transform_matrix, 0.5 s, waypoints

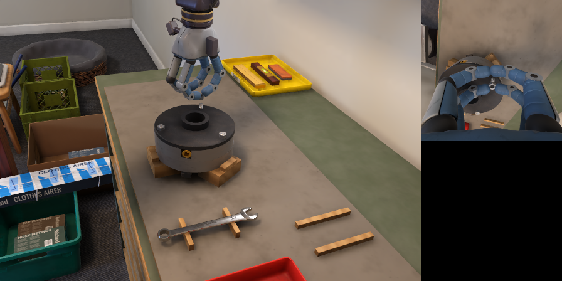R 847 287 124, -1 0 -100, 92 39 -1, 0, tips 18 -8 130, 18 5 130, -18 13 131, -18 -11 131. Base. Camera 617 -377 483, 31 77 -56, 94 -35 4
matrix: -0.387 0.922 -0.007 0.847 0.922 0.387 0.002 0.287 0.004 -0.005 -1.000 0.124; gripper: 0.000; thumb: 0.018 -0.008 0.130; index: 0.018 0.005 0.130; middle: -0.018 0.013 0.131; ring: -0.018 -0.011 0.131
base: 0.000 0.000 0.000

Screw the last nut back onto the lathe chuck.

matrix: -0.387 0.922 -0.007 0.849 0.922 0.387 0.002 0.286 0.004 -0.006 -1.000 0.108; thumb: 0.018 -0.006 0.129; index: 0.018 0.003 0.129; middle: -0.018 0.009 0.128; ring: -0.018 -0.007 0.129
